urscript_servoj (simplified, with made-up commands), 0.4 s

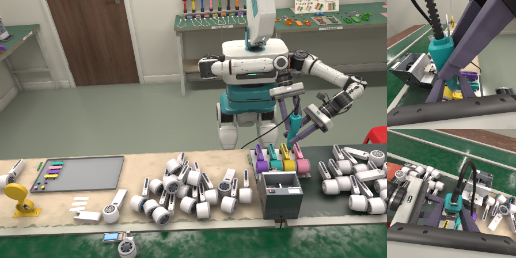R joints 113 4 -88 82 -101 80 -113, 559 86 983, 58 16 -80, 24 -97 -2, 45. L joints 74 47 -61 91 113 -60 -40, 558 76 916, 21 -81 -54, -97 -25 0, 38. Torso joints 203. Base. Camera 1541 -282 1752, -79 -3 -61, 1 100 -6
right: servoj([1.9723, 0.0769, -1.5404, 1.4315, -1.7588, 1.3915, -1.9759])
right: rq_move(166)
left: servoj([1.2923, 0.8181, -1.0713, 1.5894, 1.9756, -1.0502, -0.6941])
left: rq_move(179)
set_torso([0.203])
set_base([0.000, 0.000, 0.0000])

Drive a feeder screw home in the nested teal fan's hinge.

right: servoj([1.9983, 0.1288, -1.5076, 1.3310, -1.7176, 1.3992, -2.1370])
right: rq_move(186)
left: servoj([1.4056, 0.6647, -1.0887, 1.4221, 1.9612, -1.1100, -0.6651])
left: rq_move(141)
